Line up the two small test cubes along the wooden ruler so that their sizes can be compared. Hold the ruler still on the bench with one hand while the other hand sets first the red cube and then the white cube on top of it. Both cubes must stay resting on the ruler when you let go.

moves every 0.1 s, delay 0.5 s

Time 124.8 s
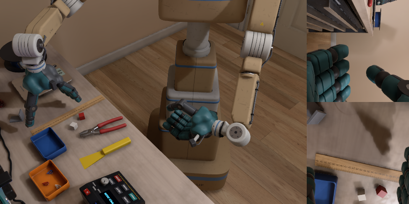C544 R400688443500600500561500579156t500404681i543593684m514593684r486593684l457593684e414624526 L516706448419519555484402511031t500530679i543473683m514473683r486473683l457473683e590645477

hold
hold
hold
R499508502
R497518502
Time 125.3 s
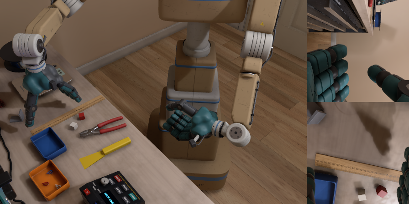C544 R400688443500600500561500579156t500404681i543593684m514593684r486593684l457593684e414624526 L516706448419519555484402511035t500532680i543471683m514471683r486471683l457471683e590645477

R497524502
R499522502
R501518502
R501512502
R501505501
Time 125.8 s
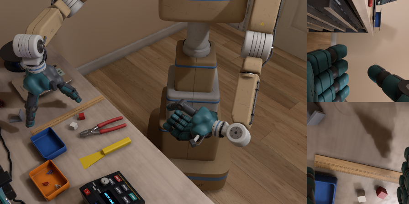C544 R400691444500600500561500579156t500404681i543593684m514593684r486593684l457593684e414624526 L516706448419519555484402511035t500532680i543471683m514471683r486471683l457471683e590645477

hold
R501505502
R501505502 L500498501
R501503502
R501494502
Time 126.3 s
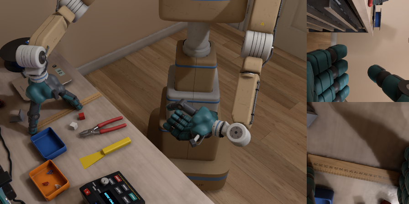C544 R399699444500600500561500579156t500404680i543593683m514593683r486594683l457593683e418629526 L516706448419519555484402511035t500532680i543471683m514471683r486471683l457471683e590645477

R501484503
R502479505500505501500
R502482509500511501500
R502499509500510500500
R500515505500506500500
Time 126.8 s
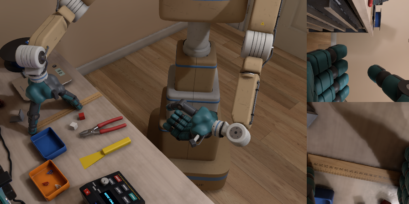C544 R399699444500600500561500579156t500404680i543594683m514594683r486594683l457594683e418629525 L516706448419519555484402511035t500532680i543471683m514471683r486471683l457471683e590645476

R501519502
R501513501500501500500
R501505501
hold
hold
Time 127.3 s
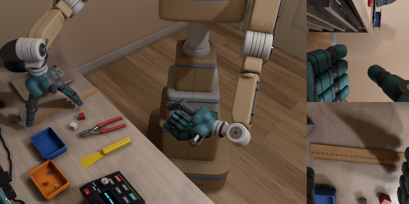C544 R399695447499600500570501571156t500404680i543594683m514594683r486594683l457594683e415626529 L516706448419519555484402511035t500532680i543471683m514471683r486471683l457471683e590645477

hold
R501494501m500499501
R500485503
R495481510
R491482517499499500500
R490493518
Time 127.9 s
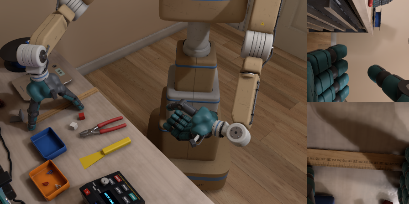C544 R399700447500600501571499570156t500404680i543594683m514594683r486594683l457594683e418629527 L516706448419519555484402511035t500532680i543471683m514471683r486471683l457471683e590645476

R491502514
R495504508
R499500503
hold
hold
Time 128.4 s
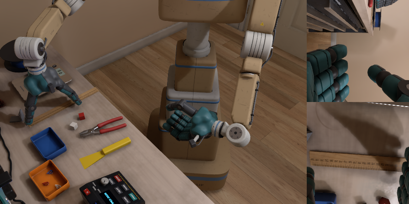C544 R397695449499600500571500570156t500404680i543593684m514593684r486593684l457593684e413623532 L516706448419519555484402511035t500532680i543471683m514471683r486471683l457471683e590645477

R501505501
R502511501500499500500
R502512501
R502508501
R502505502
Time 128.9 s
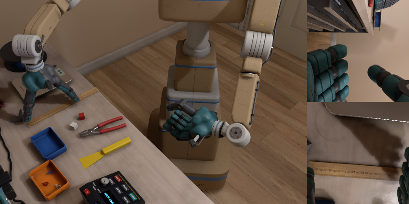C544 R394695454500600500571500571156t500404680i543593684m514593684r486593684l457593684e412621535 L516706448419519555484402511035t500532680i543471683m514471683r486471683l457471683e590645476

hold
hold
R507503507 L499498501t500499500
R514502513 L498498501t500494499i500502500m500502500r500502500l500502500
R521502520 L497498502t500498500
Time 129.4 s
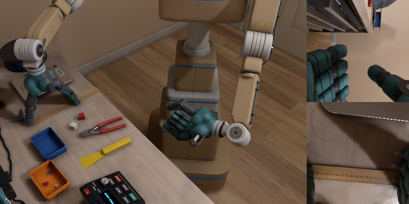C544 R394699454500600500570500571156t500403680i543593684m514593684r486594684l457593684e414624535 L516706448419519555484402511035t500532680i543471683m514471683r486471683l457471683e590645476

R526502523t500501501 L497498503t500496499
R529502523500502500500 L496497502500499500500t500489497i500505499m500505499r500505499l500505499
R531502521500504500500t500502501 L496497501t500499500i500500501m500500501r500500501l500500501
R533502516500506500500 L495498502t500494498i500503499m500503499r500503499l500503499
R533502511500509500500 L495498502500499500500t500504501i500500501m500500501r500500501l500500501
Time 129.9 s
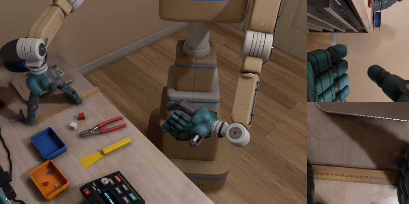C544 R397699456500600500570500571156t500403680i543593684m514593684r486593684l457593684e414624537 L515706448419519555484402511034t500531680i543471683m514471683r486471683l457471683e590644476

R532502506500511500500 L494498501t500503501i500501500m500501500r500501500l500501500
R531502503500512500500 L494498501
R529502500500512500500 L494498501500499500500
R526502498500512500500 L494498502
R525502498500512500500 L494498502
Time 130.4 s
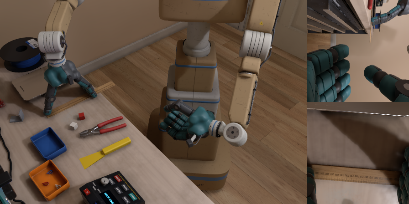C544 R411700465500600500574501568156t500403680i543593684m514593684r486593684l457593684e415625549 L513706448418519555484402511025t500525679i543474683m514474683r486474683l457474683e588644475

R524502497501512500500 L494498501499499500500
R523502496501513501500 L494497501
R523502495500513501500 L495498502500499500500
R522502495500512500500 L495497502
R520502495500512500500t500502501r500499500 L495498502500499500500
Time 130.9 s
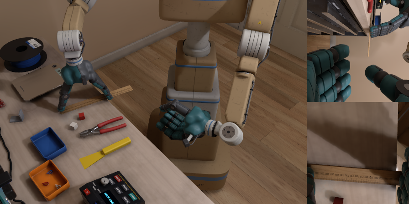C544 R425700466500600499585500553156t500403680i543593684m514593684r486593684l457593684e423634550 L509706448418519553484402510027t500527680i543475683m514475683r486475683l457475683e586643475

R519502495500512500500 L496498502
R520502494500512500500 L497498502
R520502494501512500500t500503501 L497497501
R520502494501513500500 L497497501500499500500
R518502494500512500500 L498498502
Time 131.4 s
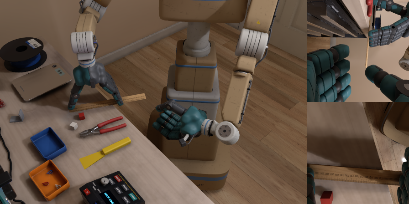C544 R438700463500600499595500531156t500403680i543593684m514593684r486593684l457593684e434643546 L506706448417519552484402510027t500528680i543475683m514475683r486475683l457475683e585643475

R517502496500511500500 L498498503
R514502497501509500500t500503501 L498497502
R511502498501507500500 L498497501
hold
L501498502
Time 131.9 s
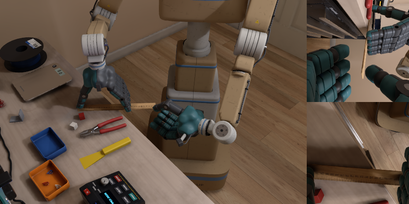C544 R447700460500600500599500512156t500403680i543593684m514593684r486593684l457593684e445650541 L503706448416519552484402510027t500528680i543475683m514475683r486475683l457475683e583643475

hold
hold
Rt500503502
hold
Rt500504502 L503497502t500496500i500505500m500505500r500505500l500505500
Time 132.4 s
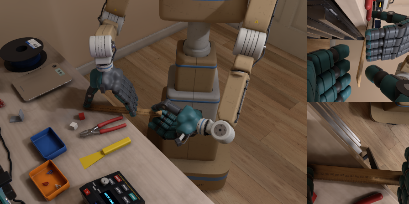C544 R454700458500600500600500495156t500403680i543593684m514593684r486593684l457593684e452654539 L502706448416519551484402510027t500528680i543475683m514475683r486475683l457475683e583642475

L505495502
L506495502500499500500i500505500m500505500r500505500l500505500
Lt500496500i500505500m500505500r500505500l500505500
L502497502500500501500t500496500i500505500m500505500r500505500l500505500
Li500505500m500505500r500505500l500505500
Lt500496500i500505500m500505500r500505500l500505500
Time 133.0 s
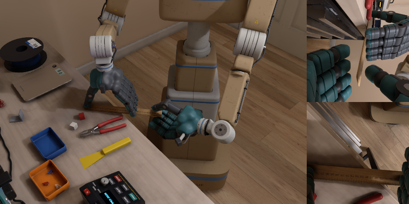C544 R454700458500600500600500495156t500403680i543594683m514594683r486594683l457594683e452654539 L502706449416519551484402510025t500527680i543476683m514476683r486476683l457476683e583643476

Rr500498500 Lt500496500i500505500m500505500r500505500l500505500
Li500505500m500505500r500505500l500505500
L501498501t500496500i500505500m500505500r500505500l500505500
Rt500503502 Li500504500m500504500r500504500l500504500
Lt500496501i500503500m500499500r500501500l500503500
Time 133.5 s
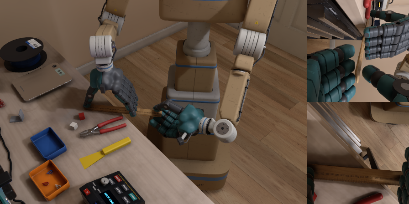C544 R454700458500600500600500495156t500404680i543594683m514594683r486594683l457594683e452654538 L503705449416519550484402510011t500522680i543484683m514484683r486484683l457484683e584645479

Lt500496501m500499500r500499500
Lt500497499i500502499m500502499r500502499l500502499
R501502502 Lt500490495i500506498m500506498r500506498l500506498
L501496502t500483491i500509496m500510496r500510496l500509496
L502495502t500482490i500510496l500510496
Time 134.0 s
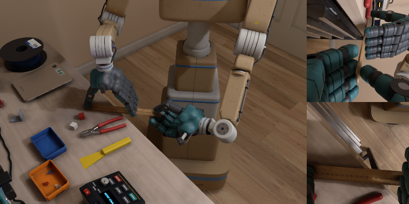C544 R454700458500600500600500495156t500403680i543594683m514594683r486594683l457594683e452654539 L503705449416519550484402510001t500517680i543491684m514491684r486491684l457491684e584645479

L502495502t500481491i500510496m500511496r500511496l500510496
L501496502t500482491
Rr500497500
Rt500503501
R501496502500501501500t500506500i500494500m500494500r500493500l500494500
R501484502499501501500t500511499i500488500m500488500r500488500l500488500
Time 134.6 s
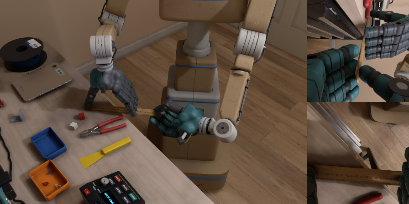C544 R454700458500600500600500495156t500404681i543594683m514594683r486594683l457594683e453654538 L503705449416519550484402510000t500514679i543492683m514492683r486492683l457492683e584645480

R499479500498496501500t500510499i500488500m500488500r500488500l500488500
R496482498498489501500t500509499i500488500m500488500r500488500l500488500
R494489498500484502500t500509499i500488500m500488500r500488500l500488500
R493495497501482502500t500510499i500488500m500488500r500488500l500488500
R493498496501481501500t500510499i500489500m500489500r500489500l500489500
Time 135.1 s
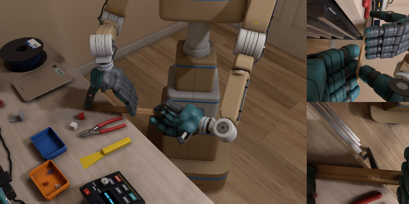C544 R454698458500600499600500495156t500407682i543590684m514590684r486590684l457590684e452654539 L503704449416519550484402510000t500514679i543493683m514492683r486492683l457493683e584646480

R493499496501481501500t500510500i500488500m500488500r500488500l500488500
R493498497501481501500t500511500i500488500m500488500r500488500l500488500
R493498497501481501500t500512500i500489500m500489500r500489500l500489500
R492499497501481500500t500511500i500488500m500488500r500488500l500488500
R492499496501481500500t500511500i500488500m500488500r500488500l500488500
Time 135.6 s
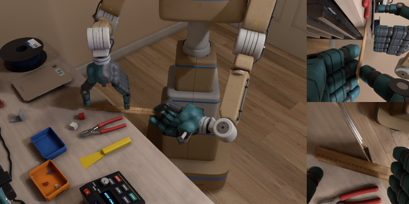C544 R451693456498600498598502520122t500422681i543571684m514571684r486571684l457571684e447652537 L503704449416519550484402510000t500515679i543493683m514493683r486493683l457493683e584646480

R492499496501481501500t500511500i500488500m500488500r500488500l500488500
R493498496501481501500t500511500i500488500m500488500r500488500l500488500
R492498497502482500500t500511500i500488500m500488500r500488500l500488500
R492498497502482500500t500512500i500488500m500488500r500488500l500488500
R492498496501481500500t500512500i500494500m500494500r500494500l500494500
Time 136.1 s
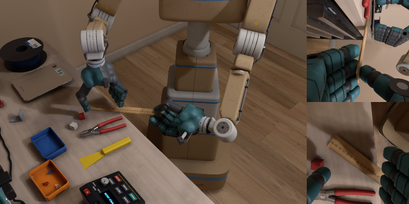C544 R447693454498600499586502550094t500435681i543555684m514555684r486555684l457555684e442649534 L503704449416519550484402510000t500515679i543493683m514493683r486493683l457493683e584646481

R492498496501481500500t500512500i500494500m500494500r500494500l500494500
R491498497501481500500t500512500
R491498497501481500500t500504499i500497499m500497499r500497499l500497499
R491497497501481500500t500512497i500494499m500494499r500494499l500494499
R491497497501481500500t500505500i500500499m500500499r500500499l500500499
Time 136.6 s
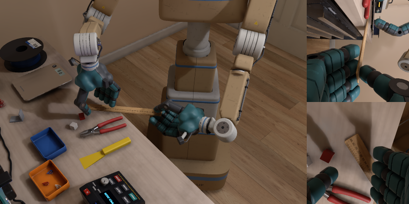C544 R441693452498600502560500580059t500451681i543535684m514535684r486535684l457535684e439647531 L503704449416519550484402510000t500515679i543493683m514493683r486493683l457493683e584646481

R491497496501481500500t500506499i500498500m500498500r500498500l500498500
R491497496501481500500t500501501i500502501m500502501r500502501l500502501
R490497497501482499500
R490497497501481499500i500502500m500502500r500502500l500502500
R491497497501481499500
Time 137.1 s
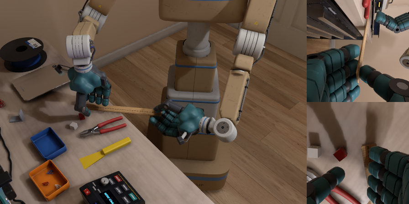C544 R436692449497600504528497596039t500464680i543529683m514529683r486529683l457529683e435644528 L503704449416519550484402510000t500515679i543493683m514493683r486493683l457493683e584646481

R491496496501481499500
R491496497501483500500
R493496498501486500500
R495497499501490500500
hold
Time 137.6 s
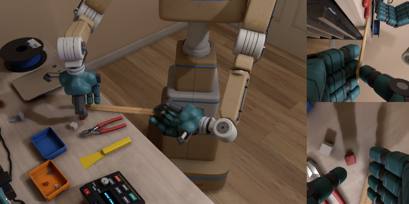C544 R431692447498600505492495600039t500466680i543531684m514531684r486531684l457531684e431641526 L503704449416519550484402510000t500515679i543493683m514493683r486493683l457493683e584646481

hold
hold
R501506500
R501513499
R502513500
